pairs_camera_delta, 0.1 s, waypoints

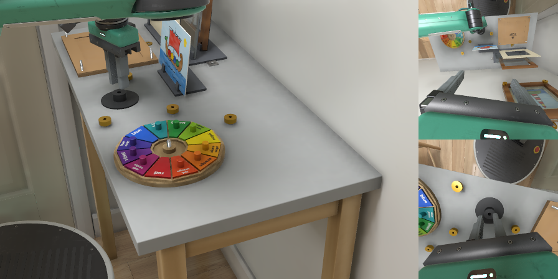R -186 -123 1192, 3 85 53, -68 -37 63, 23. L -57 -574 1038, 2 84 54, -13 -53 84, 110. Camera 1383, -2 -84 -54

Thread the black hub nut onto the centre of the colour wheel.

R: position x=-2 y=+0 z=+2 rotation rx=+0.3 ry=+0.3 rz=+0.4 | L: position x=+0 y=+1 z=-1 rotation rx=+0.0 ry=+0.0 rz=-0.1
